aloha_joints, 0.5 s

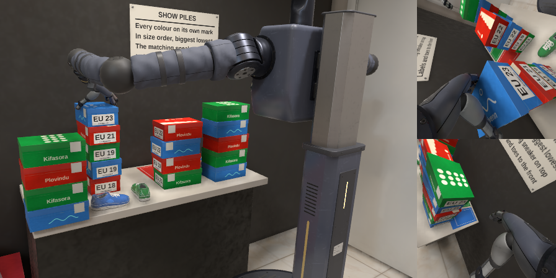R joints 75 82 -64 136 77 -67 22, 423 -268 366, 7 -10 -99, 85 53 0, 96, tips 15 -25 116, 21 118 116, 4 120 117, -12 119 113, -27 112 96. L joints 57 70 -49 76 110 -66 -104, 593 462 309, 55 12 -82, -6 99 10, 96, tips 14 21 118, 20 -113 120, 4 -111 122, -13 -111 119, -28 -97 106. Torso joints 656. Base. Camera -664 855 508, 79 -57 -23, -58 -81 4
[0.992, 1.224, -0.853, 1.326, 1.919, -1.153, -1.811, 1.00, 0.014, 0.021, 0.118, 0.020, -0.113, 0.120, 0.004, -0.111, 0.122, -0.013, -0.111, 0.119, -0.028, -0.097, 0.106, 1.309, 1.432, -1.113, 2.369, 1.341, -1.175, 0.380, 1.00, 0.015, -0.025, 0.116, 0.021, 0.118, 0.116, 0.004, 0.120, 0.117, -0.012, 0.119, 0.113, -0.027, 0.112, 0.096, 0.656, 0.000, 0.000, 0.000]

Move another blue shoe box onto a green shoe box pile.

[0.991, 1.220, -0.854, 1.320, 1.917, -1.154, -1.815, 1.00, 0.015, 0.018, 0.120, 0.021, -0.113, 0.120, 0.004, -0.107, 0.125, -0.013, -0.106, 0.121, -0.028, -0.103, 0.103, 1.310, 1.429, -1.113, 2.369, 1.340, -1.177, 0.381, 1.00, 0.015, -0.025, 0.116, 0.021, 0.119, 0.116, 0.004, 0.120, 0.117, -0.012, 0.119, 0.113, -0.028, 0.114, 0.094, 0.655, 0.000, 0.000, 0.000]
